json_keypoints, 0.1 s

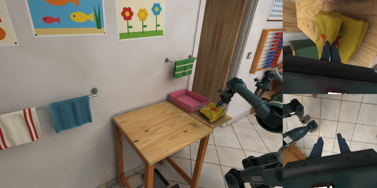R 347 -295 146, 9 22 -97, 91 -42 -1, 40. L 467 82 88, 6 78 -62, -4 -62 -78, 5. Base. Camera -198 1265 762, 77 -48 -43, -52 -85 1
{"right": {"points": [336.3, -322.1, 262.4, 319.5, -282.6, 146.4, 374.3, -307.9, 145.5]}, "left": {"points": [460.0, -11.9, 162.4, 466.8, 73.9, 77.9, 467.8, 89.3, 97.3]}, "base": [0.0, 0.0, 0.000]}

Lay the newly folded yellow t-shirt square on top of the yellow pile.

{"right": {"points": [336.2, -322.0, 262.5, 319.5, -282.5, 146.4, 374.3, -307.7, 145.6]}, "left": {"points": [454.6, -21.1, 149.8, 464.5, 69.4, 71.1, 465.5, 81.2, 87.2]}}
